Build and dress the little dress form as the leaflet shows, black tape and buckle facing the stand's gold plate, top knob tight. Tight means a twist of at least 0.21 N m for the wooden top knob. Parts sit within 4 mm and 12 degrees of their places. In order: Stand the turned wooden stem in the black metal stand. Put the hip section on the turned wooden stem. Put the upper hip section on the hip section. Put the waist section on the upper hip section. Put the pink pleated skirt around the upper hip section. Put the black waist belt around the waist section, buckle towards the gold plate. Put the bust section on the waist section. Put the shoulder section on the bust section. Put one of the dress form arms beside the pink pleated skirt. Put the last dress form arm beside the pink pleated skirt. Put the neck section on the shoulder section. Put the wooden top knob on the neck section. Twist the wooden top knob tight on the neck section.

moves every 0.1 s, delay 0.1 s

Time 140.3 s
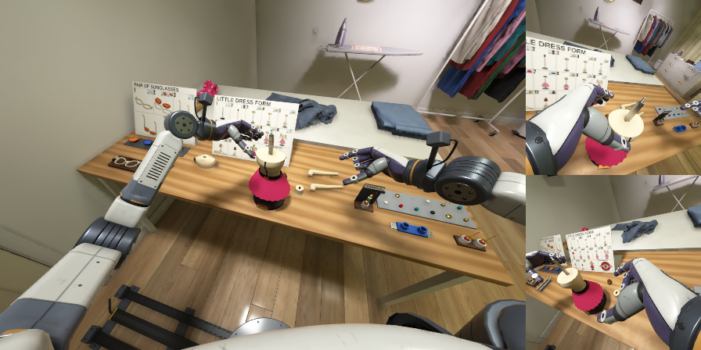C546 R556584339420558517521500598057t515498625i515596626m506544574r490540566l479539560e638547240 L492582367580557480476500403096t515508624i521398626m504397626r487397622l472399604e410597291 E492546

B512527474
B516538465
B519547457
B521555449
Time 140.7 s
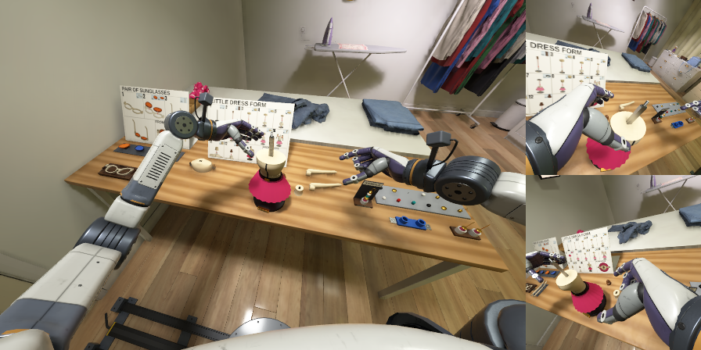C546 R556584339420558517521500598057t515498625i515596626m506544574r490540566l479539560e640547242 L492582367580557480476500403096t515508624i521398626m504397626r487397622l472399604e412598289 E492546

B521561444
B520566441
B517567441
B514565442
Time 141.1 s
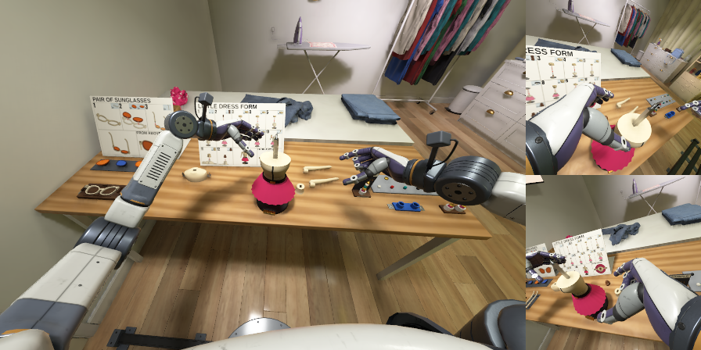C546 R556584339420558517521500598057t515498625i515596626m506544574r490540566l479539560e641547243 L492582367580557480476500403096t515508624i521398626m504397626r487397622l472399604e412597289 E492546

B511562445
B507556450
B503548458
B502537467
